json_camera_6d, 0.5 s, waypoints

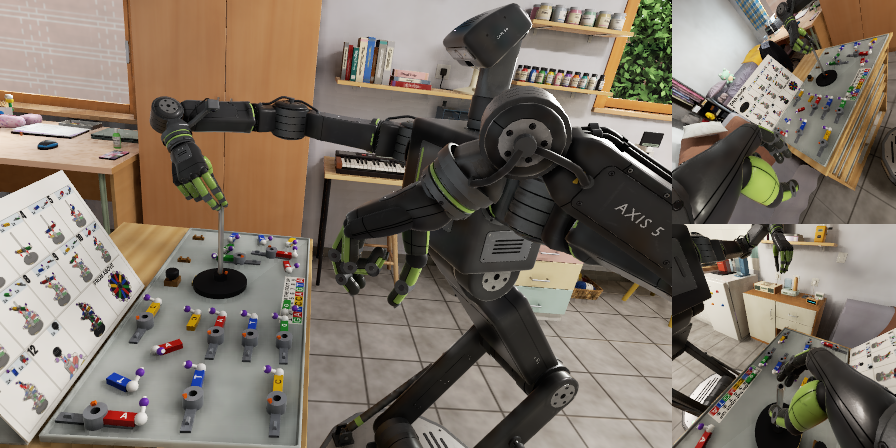R -255 -54 928, 43 79 44, 22 38 -90, 34, tips 15 22 124, 23 71 125, 6 71 125, -10 40 66, -21 39 59. L 45 71 473, -12 92 37, 88 27 -39, 31, tips 15 -24 125, 24 -70 126, 6 -70 125, -10 -40 66, -21 -39 59. Base. Camera 547, 11 -92 -37
{"right": {"position": [-0.255, -0.054, 0.928], "rotation": [0.874, -0.485, 0.005, 0.218, 0.383, -0.897], "gripper": 0.034, "thumb": [0.015, 0.022, 0.124], "index": [0.023, 0.071, 0.125], "middle": [0.006, 0.071, 0.125], "ring": [-0.010, 0.040, 0.066], "little": [-0.021, 0.039, 0.059]}, "left": {"position": [0.045, 0.071, 0.473], "rotation": [0.456, -0.281, 0.844, 0.882, 0.270, -0.387], "gripper": 0.031, "thumb": [0.015, -0.024, 0.125], "index": [0.024, -0.070, 0.126], "middle": [0.006, -0.070, 0.125], "ring": [-0.010, -0.040, 0.066], "little": [-0.021, -0.039, 0.059]}, "base": [0.000, 0.000, 0.000]}

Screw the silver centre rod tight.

{"right": {"position": [-0.256, -0.054, 0.928], "rotation": [0.875, -0.484, 0.003, 0.217, 0.386, -0.897], "gripper": 0.018, "thumb": [0.015, 0.028, 0.124], "index": [0.023, 0.061, 0.126], "middle": [0.006, 0.063, 0.125], "ring": [-0.010, 0.040, 0.065], "little": [-0.021, 0.039, 0.059]}, "left": {"position": [0.044, 0.072, 0.473], "rotation": [0.457, -0.283, 0.844, 0.882, 0.270, -0.387], "gripper": 0.031, "thumb": [0.015, -0.024, 0.125], "index": [0.024, -0.070, 0.125], "middle": [0.006, -0.071, 0.125], "ring": [-0.010, -0.040, 0.066], "little": [-0.022, -0.039, 0.058]}, "base": [0.000, 0.000, 0.000]}
